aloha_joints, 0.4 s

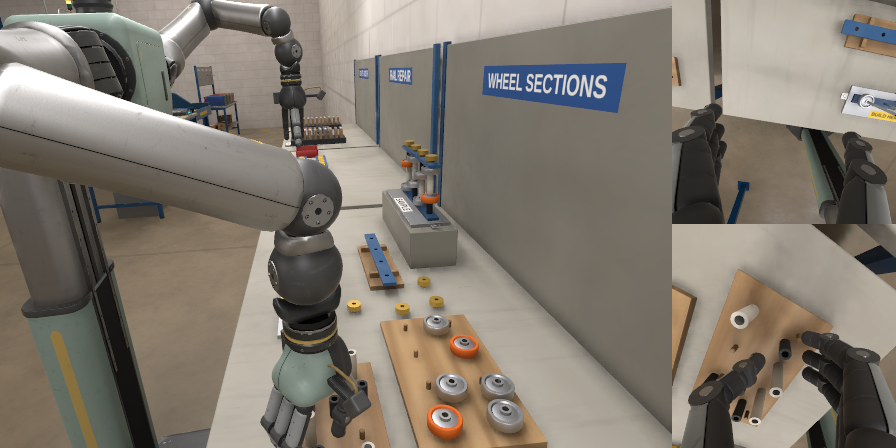R joints 103 88 -128 106 -66 -6 -102, 361 -521 61, 0 0 -100, -88 -48 0, 40, tips 0 -30 145, 23 28 147, 0 28 146, -23 27 146. L joints 147 57 -140 125 -75 23 -121, 425 329 302, 1 0 -100, 0 -100 0, 126, tips 0 76 145, 23 -74 147, 0 -74 147, -23 -74 147. Torso joints 843. Base. Camera 332 -915 488, 15 93 -35, 98 -17 -5
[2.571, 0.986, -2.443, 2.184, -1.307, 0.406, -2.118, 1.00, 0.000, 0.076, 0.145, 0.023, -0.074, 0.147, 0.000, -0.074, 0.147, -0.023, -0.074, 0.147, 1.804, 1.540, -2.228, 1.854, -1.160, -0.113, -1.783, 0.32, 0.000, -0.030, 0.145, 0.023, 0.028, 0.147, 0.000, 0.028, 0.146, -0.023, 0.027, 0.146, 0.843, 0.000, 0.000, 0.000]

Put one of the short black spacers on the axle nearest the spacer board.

[2.572, 0.987, -2.443, 2.185, -1.308, 0.406, -2.118, 1.00, 0.000, 0.076, 0.145, 0.023, -0.074, 0.147, 0.000, -0.074, 0.147, -0.023, -0.074, 0.147, 1.759, 1.514, -2.250, 1.833, -1.089, -0.118, -1.785, 0.12, 0.000, -0.014, 0.142, 0.023, 0.017, 0.146, 0.000, 0.018, 0.145, -0.023, 0.016, 0.146, 0.843, 0.000, 0.000, 0.000]
